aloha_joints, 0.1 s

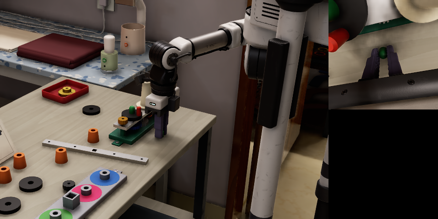R joints 63 87 -102 142 -102 85 64, 530 45 14, 1 0 -100, 29 -96 0, 15. Torso joints 623. Base. Camera -397 1015 716, 62 -66 -43, -71 -70 4
[1.097, 1.514, -1.786, 2.486, -1.783, 1.480, 1.110, 0.14, 0.623, 0.000, 0.000, 0.000]

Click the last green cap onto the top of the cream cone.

[1.099, 1.532, -1.739, 2.495, -1.735, 1.495, 1.111, 0.00, 0.623, 0.000, 0.000, 0.000]
